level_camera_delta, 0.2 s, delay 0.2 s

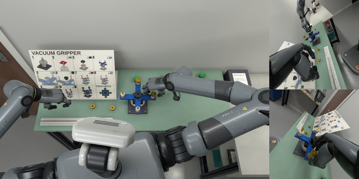R 97 991 473, 1 100 1, -97 0 23, 37, tips 16 20 123, 26 74 124, 6 73 124, -13 41 62. L -339 934 383, 0 100 -1, -94 0 -34, 13, tips 17 -26 108, 26 -67 109, 6 -44 75, -13 -41 66. Camera 1141, 0 89 45, 100 0 0

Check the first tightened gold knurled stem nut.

R500494499500500500502t500498500i500501501m500502500r500499504 L500500500t500500500i500500500m500500499r500500500
